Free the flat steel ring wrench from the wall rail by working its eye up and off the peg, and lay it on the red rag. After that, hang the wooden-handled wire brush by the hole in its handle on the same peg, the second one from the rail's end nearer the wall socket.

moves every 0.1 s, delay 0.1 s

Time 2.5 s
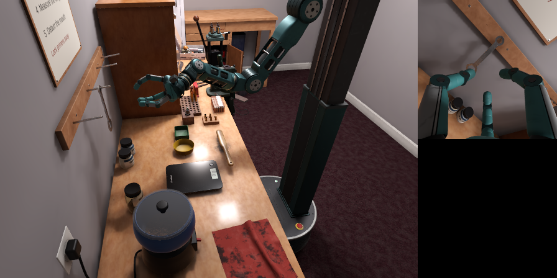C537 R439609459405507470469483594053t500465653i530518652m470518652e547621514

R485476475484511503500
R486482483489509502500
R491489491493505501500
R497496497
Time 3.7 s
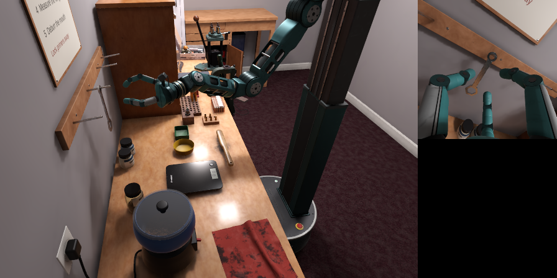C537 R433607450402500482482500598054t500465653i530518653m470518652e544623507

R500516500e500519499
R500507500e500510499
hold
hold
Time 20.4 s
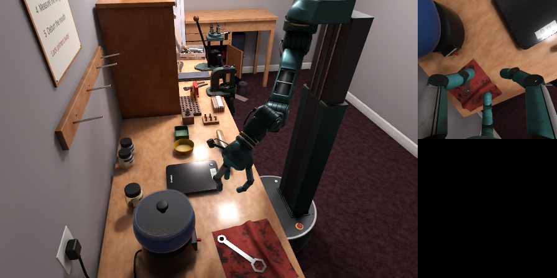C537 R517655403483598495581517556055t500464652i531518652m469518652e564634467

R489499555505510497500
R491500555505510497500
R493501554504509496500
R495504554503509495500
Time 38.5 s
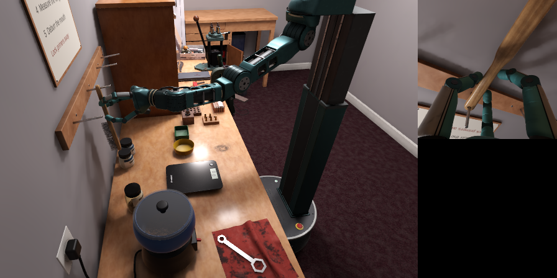C537 R414614446405513472528500404039t500480655i528516653m473516653e527605484

R506500501t500485497i509505499m491505499
R515499503t500481498i512507500m488507500
R525496505t500481499i514508500m486508500
R533496508m491505500
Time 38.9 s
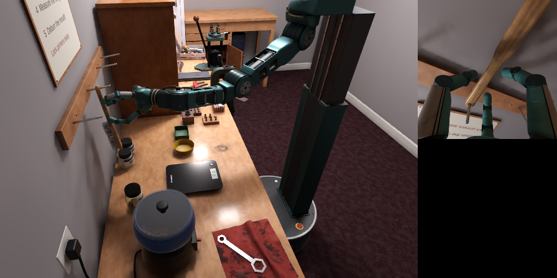C537 R419614447405514472528500404066t500463653i538522653m462522653e532617485

R536494511t500495500i504502500m496502500
R534494511i499500500m501499500
R529495509500500500500i497498500m503498500
R519497506i496498500m504498500
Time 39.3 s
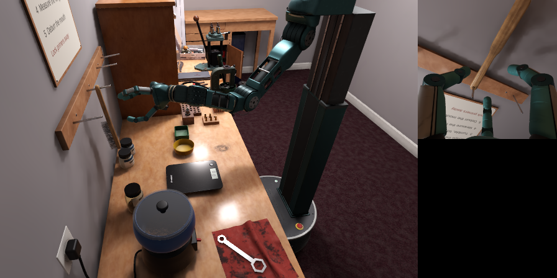C537 R434612451405514472528500404080t500456653i544525653m457525653e541631489

R510498503i496498500m504498500
R504499501i496498500
hold
R500500500
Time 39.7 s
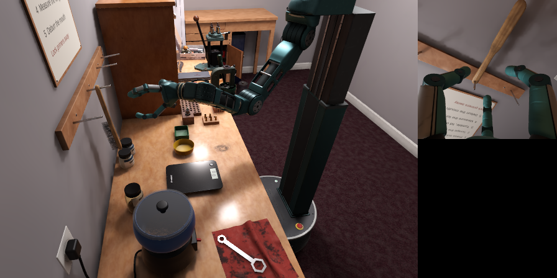C537 R438611452405514472528500404074t500456653i540523653m461523653e543633489

hold
hold
hold
hold
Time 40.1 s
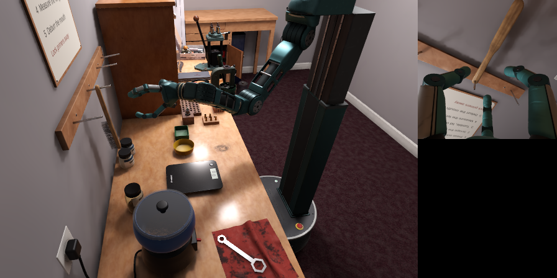C537 R438611452405514472528500404073t500456653i539522653m461523653e543633489

hold
hold
hold
hold
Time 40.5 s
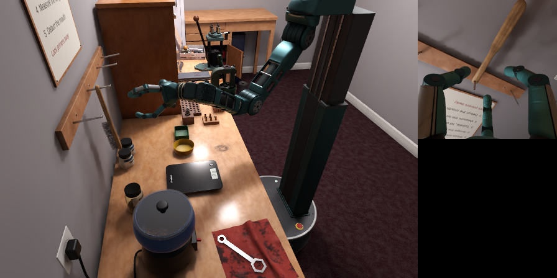C537 R438611452405514472528500404073t500456653i539522653m461523653e543633489

hold
hold
hold
hold
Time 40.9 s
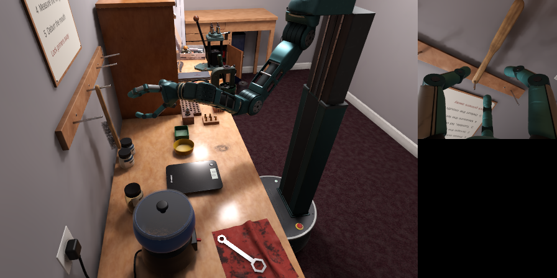C537 R438611452405514472528500404073t500456653i539522653m461523653e543633489

hold
hold
hold
hold
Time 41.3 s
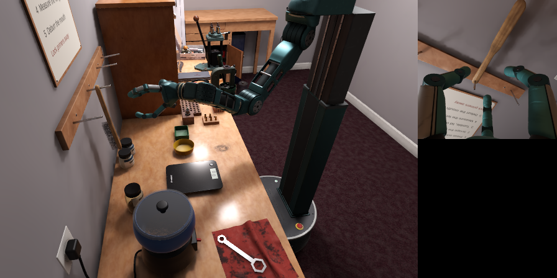C537 R438611452405514472528500404073t500456653i539522653m461523653e543633489

hold
hold
hold
hold
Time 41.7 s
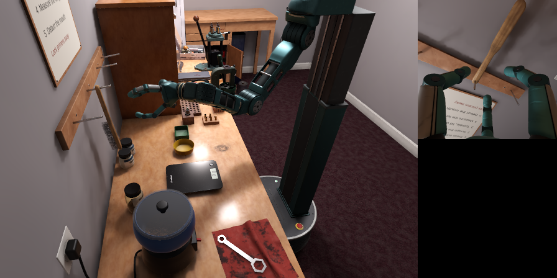C537 R438611452405514472528500404073t500456653i539522653m461523653e543633489

hold
hold
hold
hold
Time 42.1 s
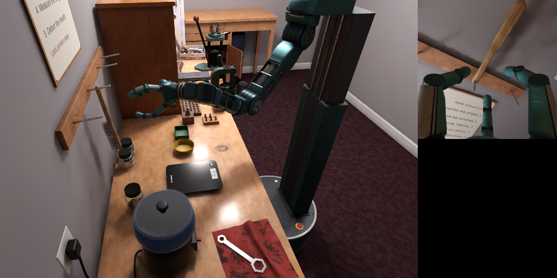C537 R438611452405514472528500404073t500456653i539522653m461523653e543633489

done
